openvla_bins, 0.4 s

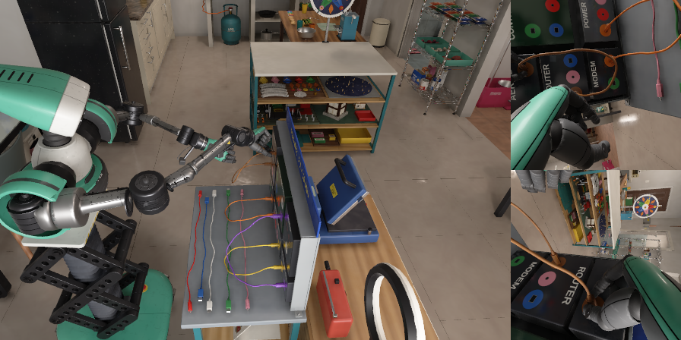R 51 -68 1300, 70 54 47, -4 -63 78, 4, tips 17 35 125, 16 61 126, 7 45 62, -10 43 56, -22 41 51. L -107 -50 1478, 49 15 86, -75 -42 51, 16, tips 15 -25 124, 15 -68 125, 6 -44 75, -10 -40 66, -21 -39 60. Base. Camera 1840, 2 -78 -62

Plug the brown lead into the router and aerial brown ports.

97 118 109 128 134 133 45 127 120 128 127 135 128 128 128 132 128 126 131 128 127 131 112 134 127 129 122 122 32 128 126 128 129 130 128 128 128 127 128 128 127 128 128 127 128 128 128
